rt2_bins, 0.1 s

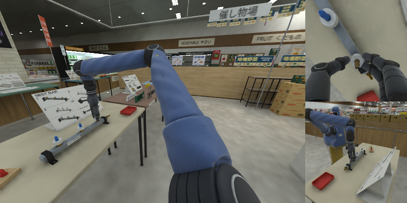R 827 -408 88, 0 0 -100, 94 -35 0, 34, tips 0 -29 177, 15 27 178, -15 27 178. Camera 108 -83 465, 52 -78 -35, -83 -56 0

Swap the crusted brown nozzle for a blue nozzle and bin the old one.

0 128 128 128 128 128 130 202 128 128 128 128 127 128 128 127 128
